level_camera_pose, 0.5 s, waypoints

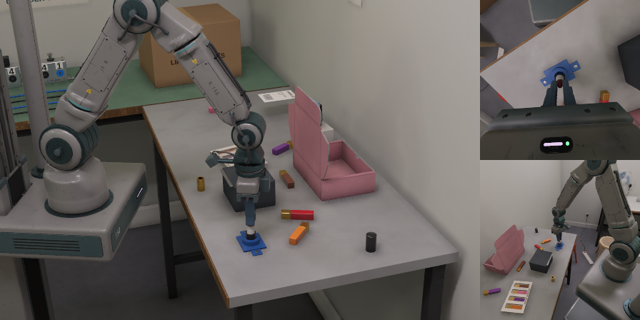R -7 872 1482, -1 100 1, 14 -1 99, 11. Base. Camera 941, -2 44 90, 100 4 0
R498718620499600501514499599011 B500500500

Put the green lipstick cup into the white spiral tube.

R498719620499600501514499599009
